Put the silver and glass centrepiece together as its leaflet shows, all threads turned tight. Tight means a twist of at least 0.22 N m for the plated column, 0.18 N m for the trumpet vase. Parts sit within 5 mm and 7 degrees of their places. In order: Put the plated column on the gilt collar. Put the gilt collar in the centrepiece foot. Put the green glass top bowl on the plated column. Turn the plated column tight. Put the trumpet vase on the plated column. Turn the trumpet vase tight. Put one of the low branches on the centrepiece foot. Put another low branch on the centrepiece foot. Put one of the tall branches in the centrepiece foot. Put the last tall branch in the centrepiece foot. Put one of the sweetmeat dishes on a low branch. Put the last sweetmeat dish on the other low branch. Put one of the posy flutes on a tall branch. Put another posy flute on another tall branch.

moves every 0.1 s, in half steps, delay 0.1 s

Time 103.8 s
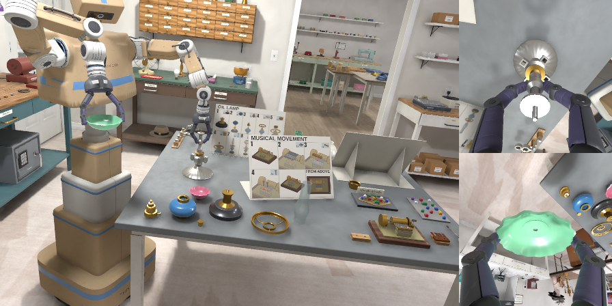C521 R400591547524590465582501557113t500435647i500565647e337509552 L479643663500600500408500461021t500519645i500481646e452543703

Lt500503500i500497500
Lt500505500i500496500
Lt500506500i500495500
Lt500504500
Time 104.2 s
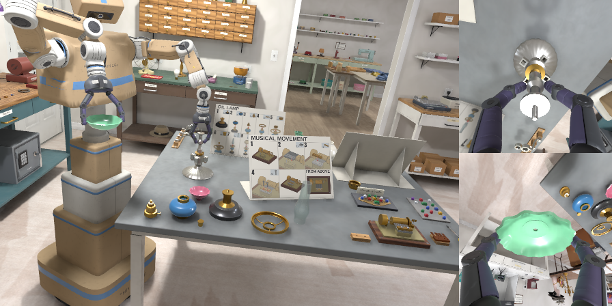C521 R400591547524590465582501557113t500435647i500565647e337509552 L479643663500600500408500461030t500523646i500477647e452543703

Li500498500
L497498503500492500500
L497498503500452500500
L499496502499408498500
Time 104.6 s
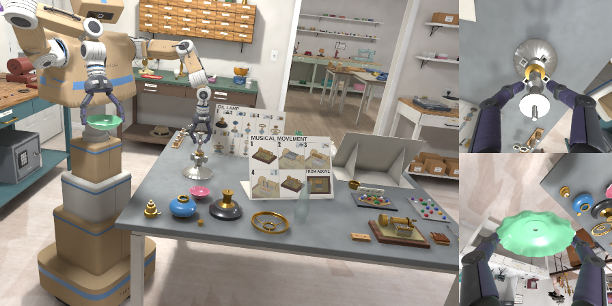C521 R400591547524590465582501557113t500435647i500565647e337509552 L479643663500600500410500455035t500526646i500474647e452544703

L501496504499388498500
L499498504500384500500
L497498503500382500500
L497498503500380500500
